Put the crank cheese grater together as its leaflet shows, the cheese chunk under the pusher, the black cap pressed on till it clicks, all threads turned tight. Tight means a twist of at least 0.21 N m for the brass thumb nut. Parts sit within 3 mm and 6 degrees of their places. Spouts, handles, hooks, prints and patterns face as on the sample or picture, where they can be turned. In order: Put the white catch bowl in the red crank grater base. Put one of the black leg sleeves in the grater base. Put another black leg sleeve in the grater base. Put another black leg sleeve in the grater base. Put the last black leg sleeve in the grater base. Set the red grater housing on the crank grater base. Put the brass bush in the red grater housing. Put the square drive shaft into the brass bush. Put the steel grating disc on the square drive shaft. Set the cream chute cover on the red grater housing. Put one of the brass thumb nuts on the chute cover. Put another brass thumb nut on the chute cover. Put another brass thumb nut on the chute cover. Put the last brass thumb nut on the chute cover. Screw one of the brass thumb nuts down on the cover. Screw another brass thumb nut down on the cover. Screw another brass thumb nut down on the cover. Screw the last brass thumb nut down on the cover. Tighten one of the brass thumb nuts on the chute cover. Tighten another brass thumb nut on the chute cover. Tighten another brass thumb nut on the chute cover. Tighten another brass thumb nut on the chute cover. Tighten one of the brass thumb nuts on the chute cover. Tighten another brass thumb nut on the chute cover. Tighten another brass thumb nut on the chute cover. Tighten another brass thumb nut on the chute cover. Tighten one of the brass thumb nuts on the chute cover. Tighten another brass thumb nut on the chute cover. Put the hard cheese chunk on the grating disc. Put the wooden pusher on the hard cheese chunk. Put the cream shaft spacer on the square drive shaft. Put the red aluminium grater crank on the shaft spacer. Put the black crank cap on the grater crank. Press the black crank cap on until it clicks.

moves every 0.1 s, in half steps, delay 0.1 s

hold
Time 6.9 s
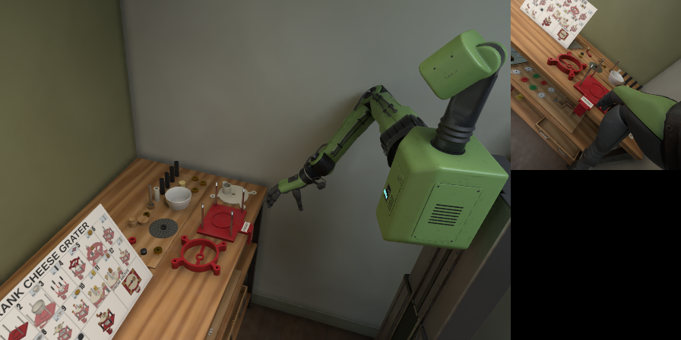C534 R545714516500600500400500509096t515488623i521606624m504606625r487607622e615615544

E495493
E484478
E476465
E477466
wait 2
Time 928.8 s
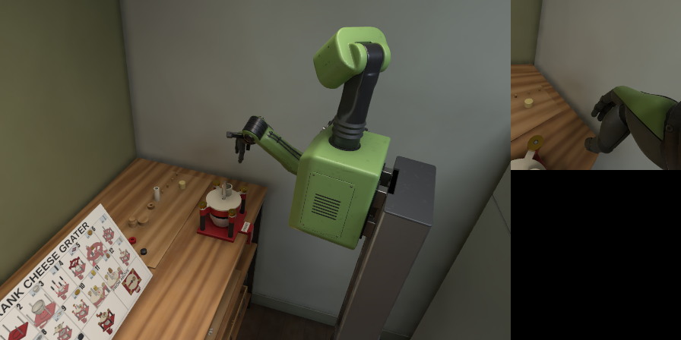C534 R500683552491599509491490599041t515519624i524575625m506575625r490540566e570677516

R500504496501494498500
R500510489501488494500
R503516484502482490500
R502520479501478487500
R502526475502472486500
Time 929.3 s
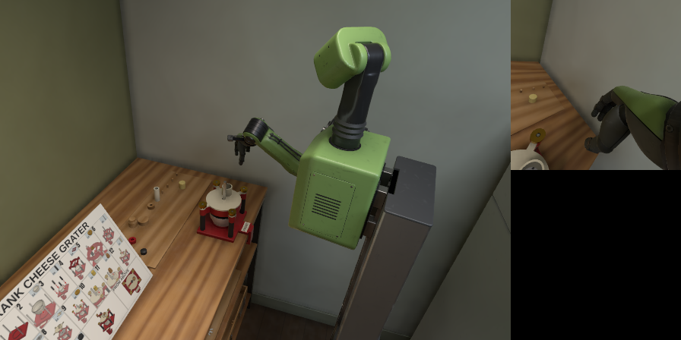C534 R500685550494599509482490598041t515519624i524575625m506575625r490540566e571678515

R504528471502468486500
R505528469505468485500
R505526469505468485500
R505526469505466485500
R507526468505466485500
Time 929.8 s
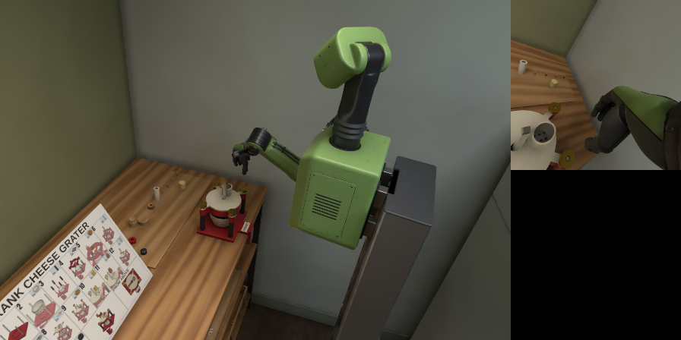C534 R502692543505599512455491589041t515519624i524575625m506575625r490540566e576682509

R509526469505468485500
R508524471504468486500
R506522472505470489500
R506524476504476491500
R504528486502482494500
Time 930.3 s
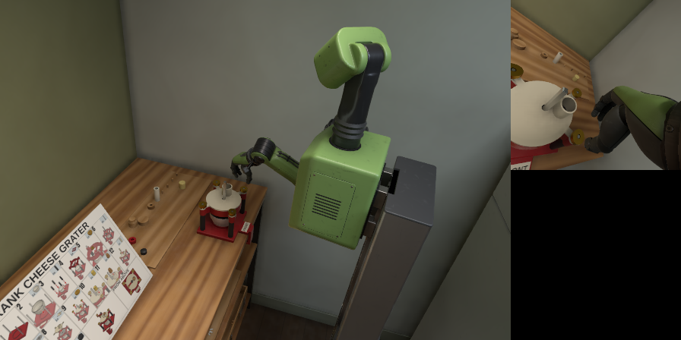C534 R504699535514597521428495569041t515519624i524575625m506575625r490540566e583685502

R501532494501490498500
R501522498498496499500
hold
R498500499500500500500
hold
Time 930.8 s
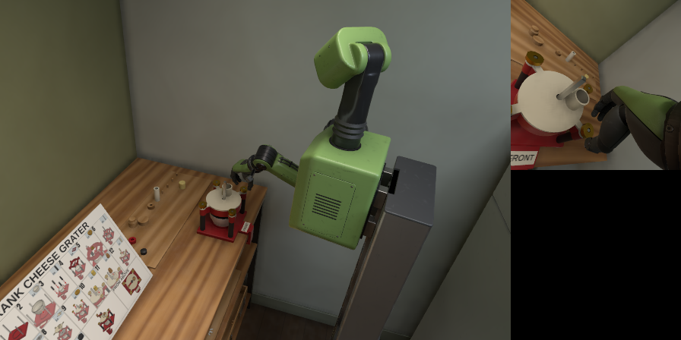C534 R505704533514597522423497564041t515519624i524575625m506575625r490540566e585686500

hold
hold
R502512501500498500500t501503500i500499500m500499500
R503524499500496500500t501509498i500496499m500496499r500500499
R503526499500494500500t500504500i500498500m500499500r501500500
R501522498t500508498i499496499m500496499r500500498
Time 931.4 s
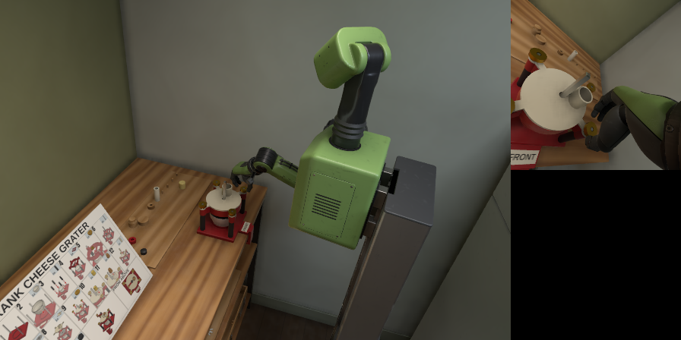C534 R505708533514596522422497562033t515525624i524572625m506573625r490540565e587686498

Rt500496501i500501501m500500501r500500501
hold
Rt500494501
Rt500498500
Rt500505500i500495500m500495500
R500500500i500494500m500494500
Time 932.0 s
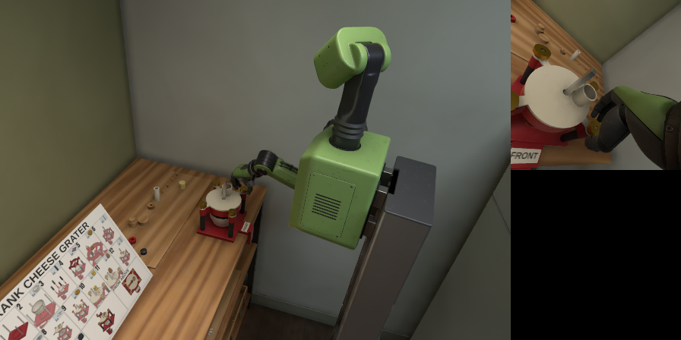C534 R505710533513597522421497562037t515521624i524573626m506572626r490540566e588686498

Ri500494500m500494500
Rt500504500i500494500m500494500
Rt500499500i500494500m500494500
Ri500493500m500499500
Ri500493500m500500499
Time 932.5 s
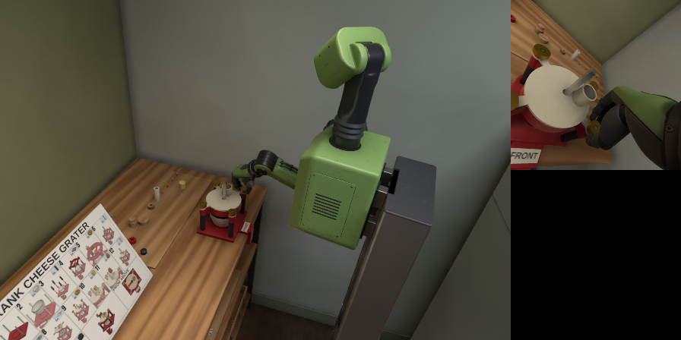C534 R505710534513597522421497562024t515525625i524564626m506565627r490540566e588686498

Rt501513497i499494498m500493497r500500499
Rt502524493i498489495m499487495r500500497
Rt503532488i497484493m499483493
Rt501523493i498488495m499487495r500500497
Rr500500497
